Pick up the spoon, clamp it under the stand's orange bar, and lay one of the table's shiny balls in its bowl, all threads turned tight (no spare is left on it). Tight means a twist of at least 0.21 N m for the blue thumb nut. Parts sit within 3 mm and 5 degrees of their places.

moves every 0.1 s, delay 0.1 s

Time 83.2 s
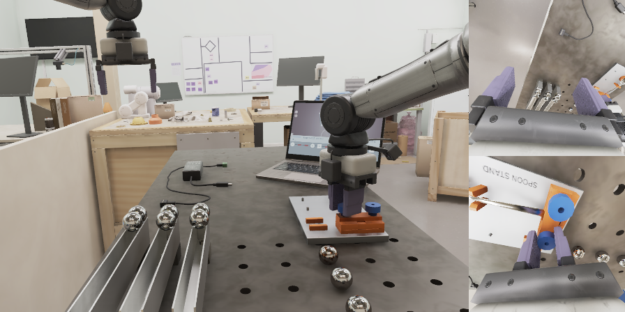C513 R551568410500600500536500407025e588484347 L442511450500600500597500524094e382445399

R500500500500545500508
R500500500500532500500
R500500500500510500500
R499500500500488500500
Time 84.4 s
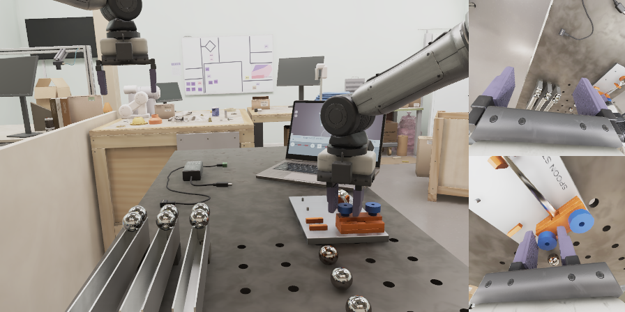C513 R551568409500600500593500462033e592478354 L442511450500600500597500524094e382445399

R500499500500443500500
R500500500500443500500
R500500500500444500500
R500500500500443500500
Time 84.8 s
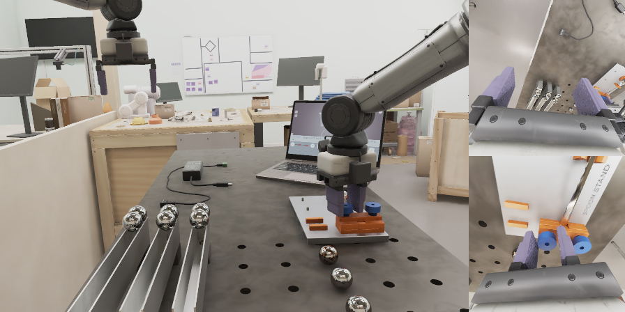C513 R551568410500600500590500544033e595473361 L442511450500600500597500524094e382445399

R500499500500443500500
R500500500500443500500
R500500500499443500500
R500500500500443500500
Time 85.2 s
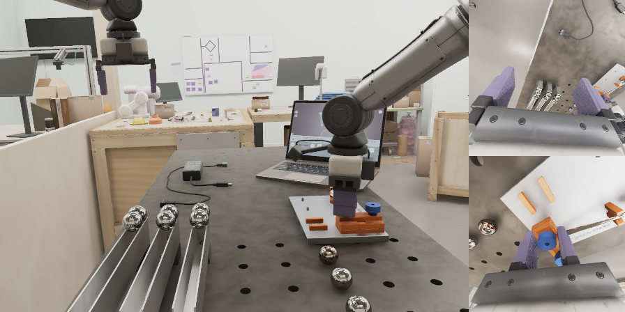C513 R551568409500600500537500593033e596468367 L442511450500600500597500524094e382445399

R500500500500443500500
R500500500500443500500
R499500501500443500500
R500500500500443500500
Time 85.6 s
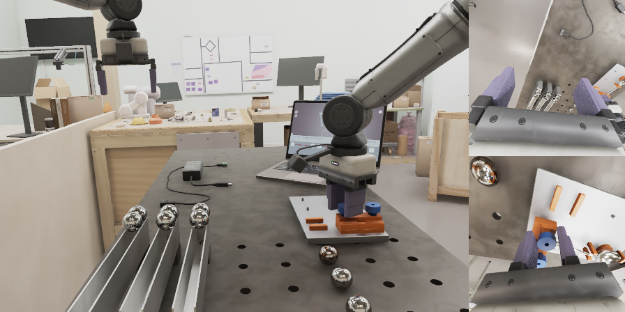C513 R551568410500600500455500589033e596465372 L442511450500600500597500524094e382445399

R500500500500443500500
R501499500500445500485
R500499500500455500500
R500500500500467500500
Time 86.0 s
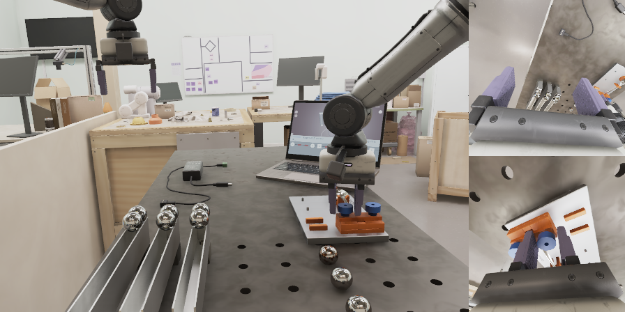C513 R551568410500600500404500527033e596463376 L442511450500600500597500524094e382445399

R499500500500482500500
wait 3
R499500500500500500490
hold
hold
R499500500500508500500
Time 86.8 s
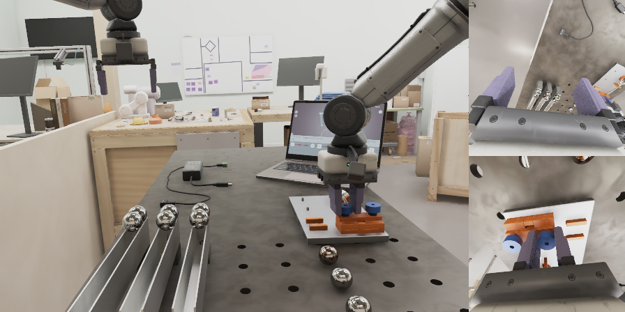C513 R551568410500600500400500496026e596462377 L442511450500600500597500524094e382445399

R499500500500518500500
R499500500500536500500
R499500500500552500500
R499500500500560500500
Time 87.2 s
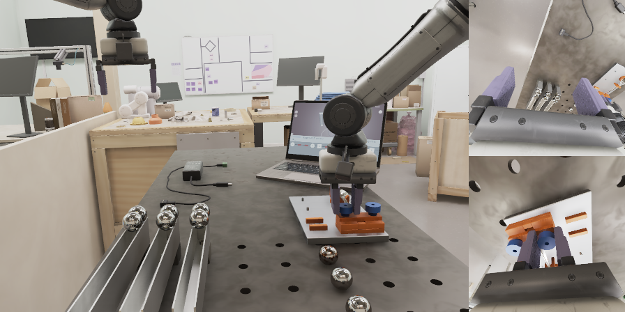C513 R551568410500600500401500514026e596463376 L442511450500600500597500524094e382445399

R499500500500561500500
R499500500500561500500
R499500500500562500500
R499500500500562500500
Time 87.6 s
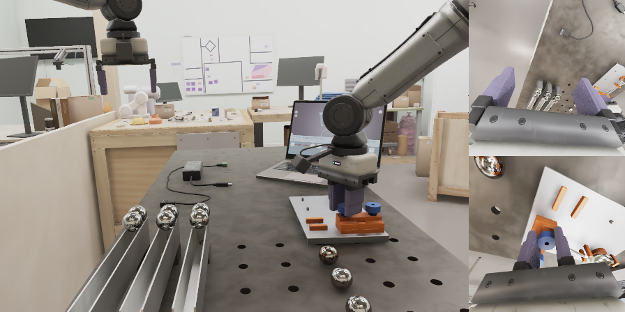C513 R551568410500600500456500590026e596465372 L442511450500600500597500524094e382445399

R499500500500562500500
R499500500500562500500
R499500500500561500500
R499500500500561500500
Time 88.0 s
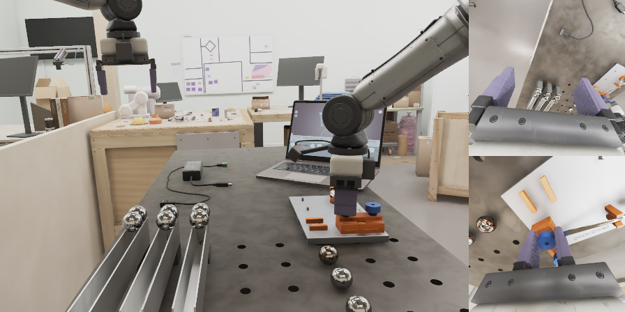C513 R551568410500600500543500590026e596469367 L442511450500600500597500524094e382445399

R499500500500562500500
R499500500500562500500
R499500500500559500500
R499500500500548500500e495509488
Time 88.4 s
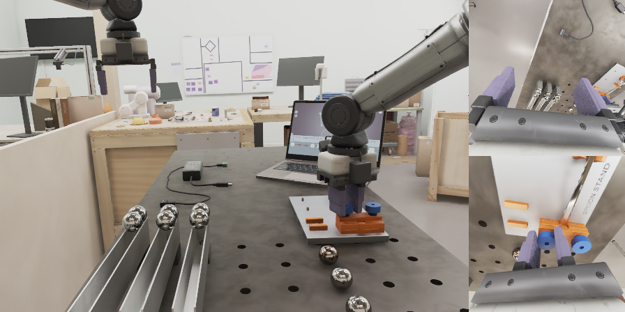C513 R551568409500600500597500523026e594473360 L442511450500600500597500524094e382445399

R499500500500536500500
R499500500500530500500
R499500500500528500500
R499500500500526500500
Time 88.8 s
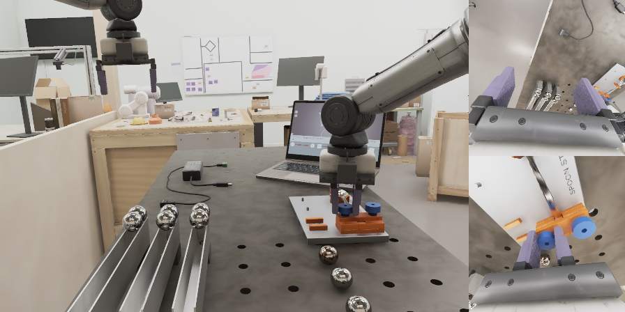C513 R551568410500600500595500468026e593477356 L442511451500600500597500524094e382445399

R500500500500523500500
R500500500500516500500
hold
hold
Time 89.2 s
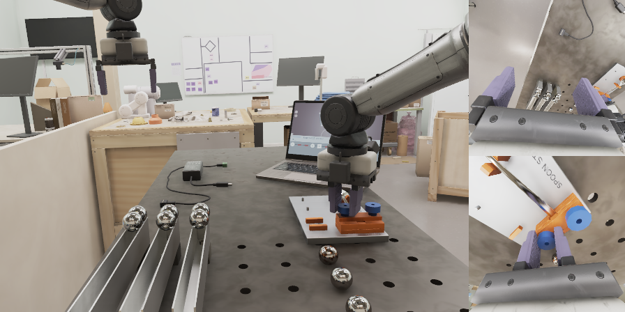C513 R551568410500600500582500443026e591479353 L442511450500600500597500524094e382445399

R500500500500516500500
R500500500500529500500
R500500500500534500500
R500500501500533500490
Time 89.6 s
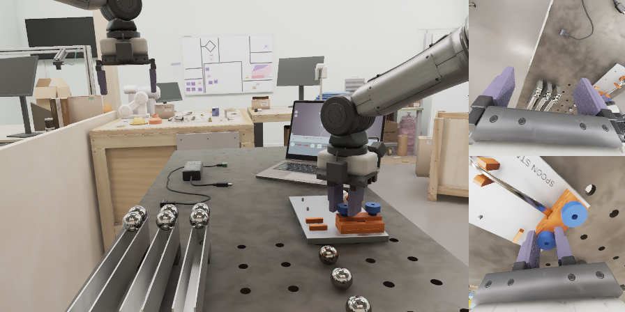C513 R551568409500600500573500432027e590481351 L442511450500600500597500524094e382445399

R500501501500533500500
R500501500500534500500e491511489
R499501500501533500500
R500501500500530499500
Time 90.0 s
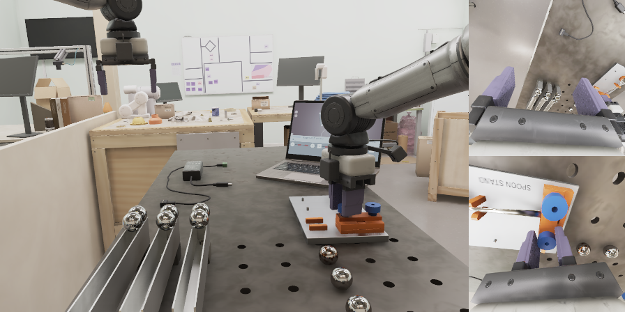C513 R551568410500600499527500404027e586485346 L442511450500600500597500524094e382445399

R499500500500519500500
hold
hold
hold
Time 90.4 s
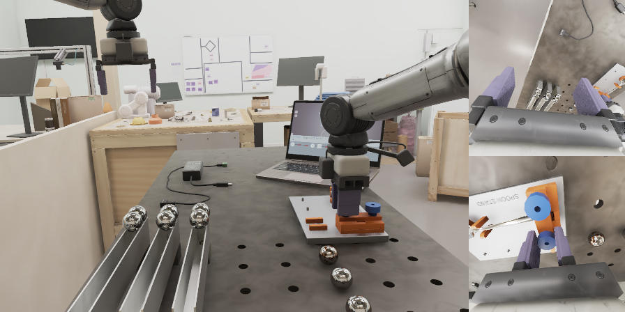C513 R551568410500600500500500400027e583488343 L442511451500600500597500524094e382445399

R500501500500501500510
R500501500500501500507
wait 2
R500500500
hold
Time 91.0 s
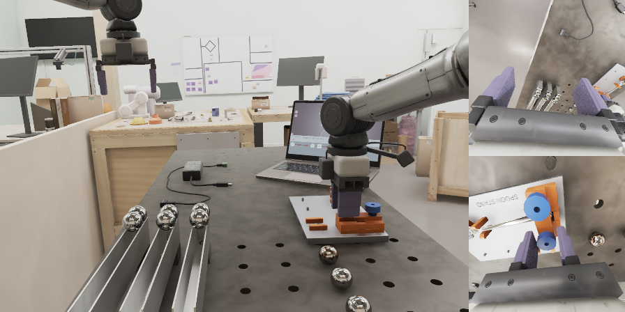C513 R551569409500600500499500400033e583489343 L442511450500600500597500524094e382445399

R500495499
R499486499
R496484489500493500505
R491490471500483500500
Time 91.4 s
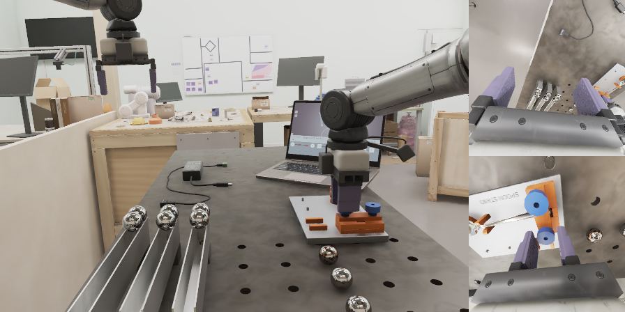C513 R550565409500600500500500400033e584488342 L442511450500600500597500524094e382445399

R486498454500476500510
R484500449500473500500e516481483
R484500449500472500505
R484500449500472500500
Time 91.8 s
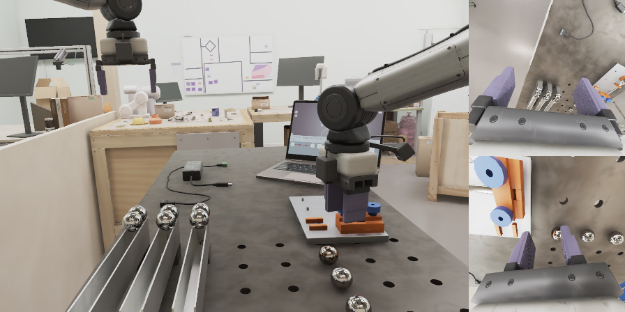C513 R545563390500600500535500406048e591481335 L442511450500600500597500524094e382445399

R484504450499473500504
R485510455499475500500
R490515468500482500500
R495518483500491501500
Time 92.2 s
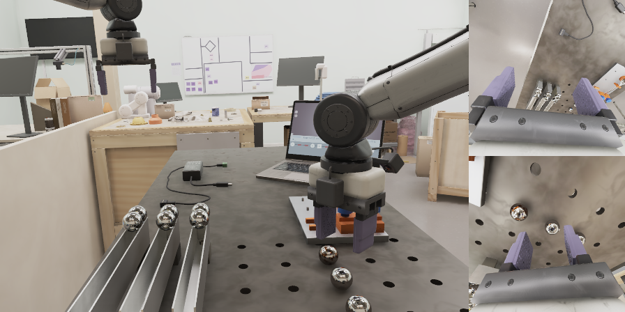C513 R539565372500600500565500424052e594476329 L442511450500600500597500524094e382445399

R498515495
R499507500500500500500
hold
R501500500
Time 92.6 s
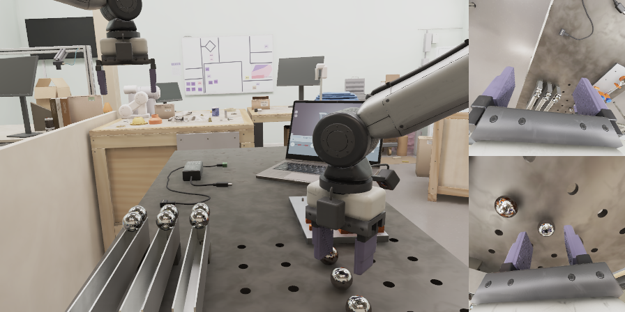C513 R538571368500600500571500429052e592478328 L442511450500600500597500524094e382445399

hold
R500505500500500500497
R499512501500500500497
R499517501
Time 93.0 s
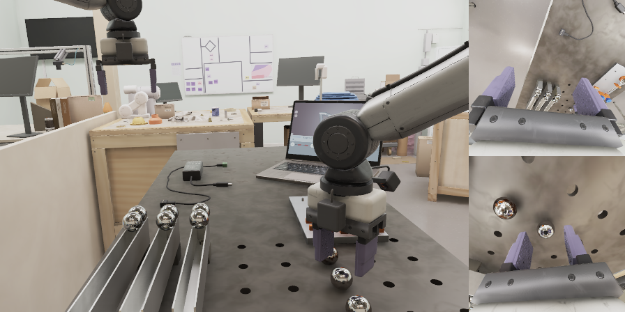C513 R538572368500600500571500429052e592479328 L442511451500600500597500524094e382445399

R500518501
R501514500500500500494
hold
R500501500
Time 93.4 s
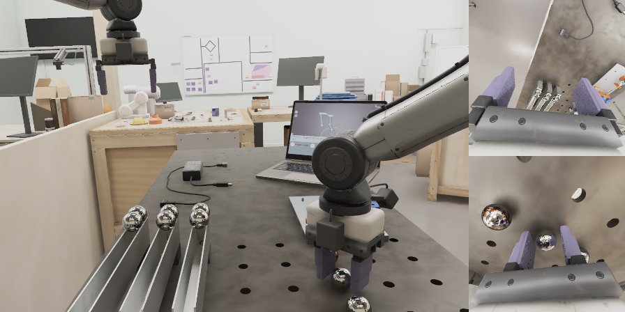C513 R538579368500600500571500429043e588482327 L442511450500600500597500524094e382445399

hold
R500500500500500500479
hold
hold
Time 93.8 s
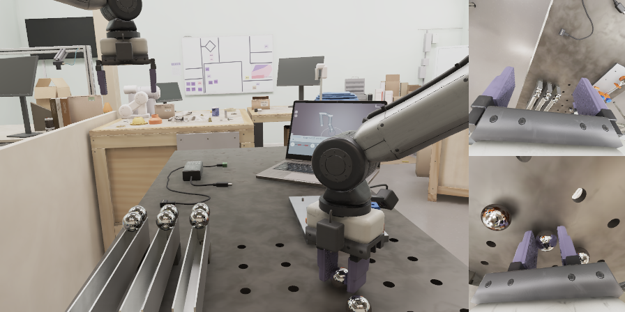C513 R538579368500600500571500429035e588483327 L442511450500600500597500524094e382445399

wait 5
R501500500
hold
hold
R501491500e507494504
R501480500
R501466504500499500500
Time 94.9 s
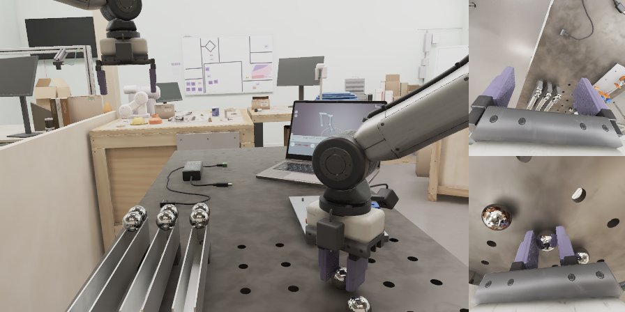C513 R538578368500600500570500429031e589482328 L442511450500600500597500524094e382445399

R502459508500497500500
R506464524500493500500
R510476539500489500500
R511488550500486500500
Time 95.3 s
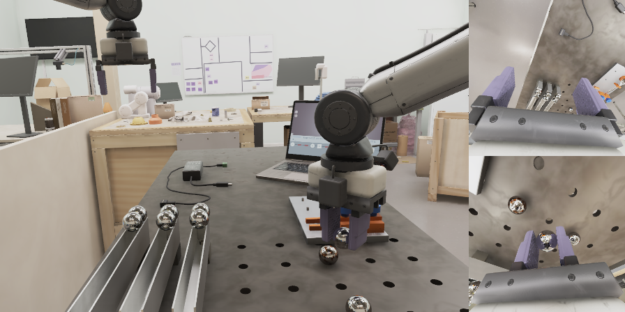C513 R539563372500600500574500433031e596474332 L442511450500600500597500524094e382445399

R513496552500485500500
R514499552500485500500
R514499552500484500500
R513499553500484500500
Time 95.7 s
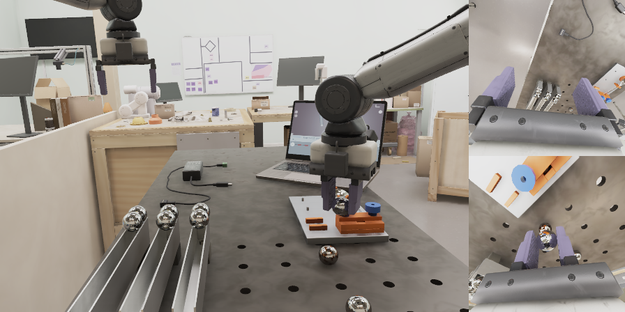C513 R544560394500600500587500450031e597472347 L442511450500600500597500524094e382445399

R513500553500485500500
R513500552500485500500
R513499552500485500500
R513499552500485500500
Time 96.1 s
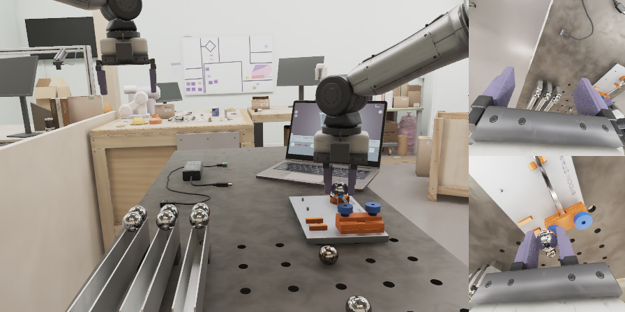C513 R550560416500600500596500471031e594474360 L442511450500600500597500524094e382445399

R513500551501485500500
R512504548501485500500
R511508543501487499500
R507513527500492499500
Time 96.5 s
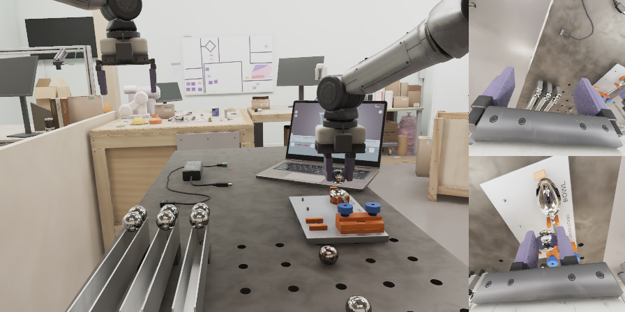C513 R555561438499600500600501493031e587477373 L442511450500600500597500524094e382445399

R503515511
R500511501500499500500
hold
hold
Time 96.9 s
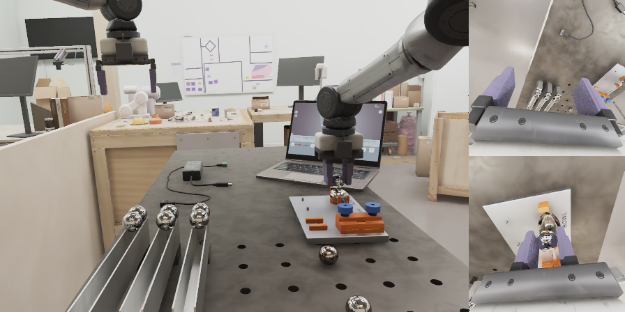C513 R557566445500600500600500500031e581480378 L442511450500600500597500524094e382445399

hold
R501504500
R501508500
R500509500
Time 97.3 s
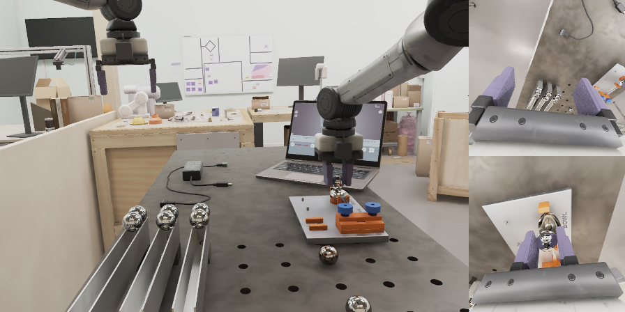C513 R557566445500600500600500501031e580481378 L442511450500600500597500524094e382445399

R500507500
R500506500
R500505500500500500515
R500503500
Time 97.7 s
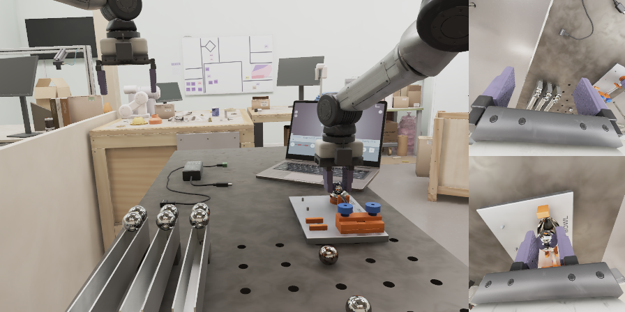C513 R557570445500600500600500501031e578482378 L442511450500600500597500524094e382445399

hold
hold
hold
hold
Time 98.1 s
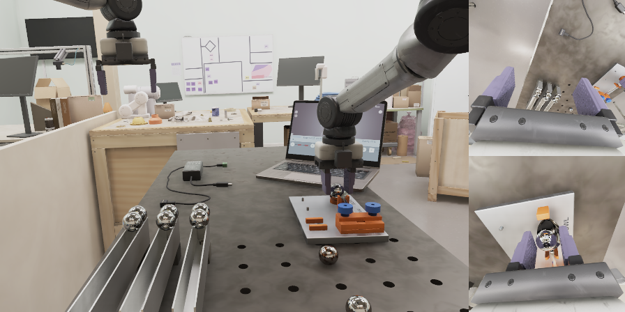C513 R557571445500600500600500501043e578483379 L442511450500600500597500524094e382445399

hold
hold
R500493500
R500484499500500500504
R501472498
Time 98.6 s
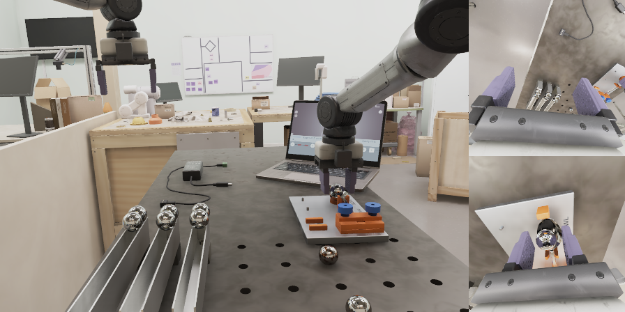C513 R557570445500600500600500501046e578482378 L442511450500600500597500524094e382445399

R500465495500500500518
R500463489
R500466483500500500524e526475490
R500475484
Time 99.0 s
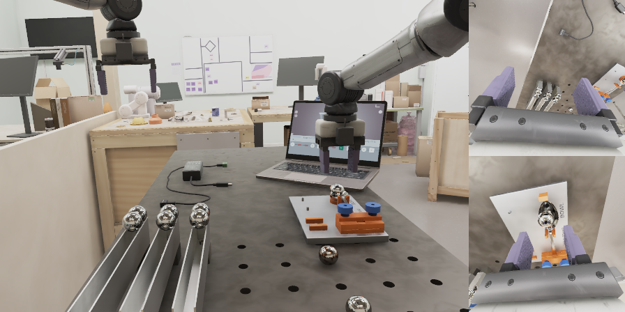C513 R557556443500600500600500501056e587475375 L442511451500600500597500524094e382445399

R500484489
R499493494
hold
hold
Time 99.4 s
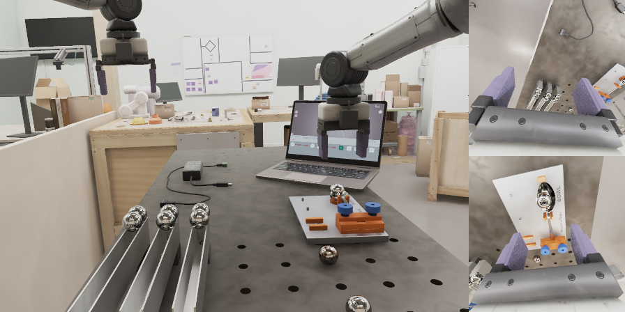C513 R557548438500600500600500501070e593469373 L442511450500600500597500524094e382445399

hold
hold
hold
hold
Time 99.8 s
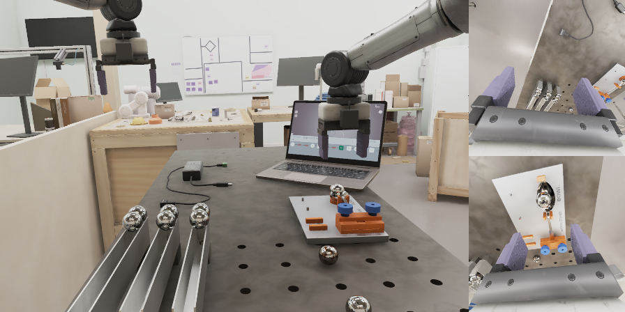C513 R557548438500600500600500501070e593469373 L442511450500600500597500524094e382445399

hold
hold
hold
hold
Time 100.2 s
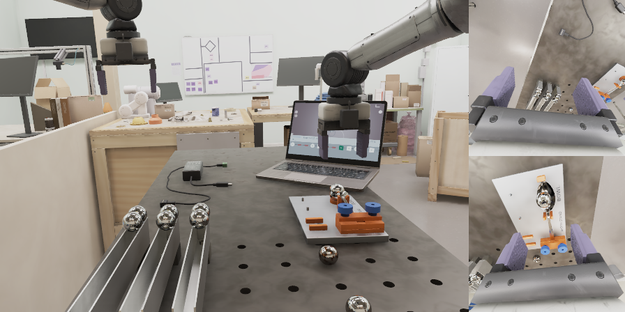C513 R557548438500600500600500501070e593469373 L442511450500600500597500524094e382445399

done
